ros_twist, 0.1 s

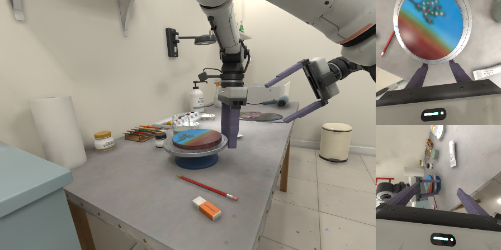R 418 158 149, 23 85 -47, -12 -45 -88, 128. L 399 349 54, 1 8 -100, 99 -13 0, 71. Camera -113 575 261, 95 -18 -26, -21 -97 -8

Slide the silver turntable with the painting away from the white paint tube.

right_twist: {linear: {x: 0.000, y: 0.000, z: 0.000}, angular: {x: 0.00, y: 0.00, z: 0.00}}
right_gripper: {position: 0.128}
left_twist: {linear: {x: 0.027, y: 0.123, z: 0.005}, angular: {x: 0.00, y: 0.00, z: 0.00}}
left_gripper: {position: 0.070}
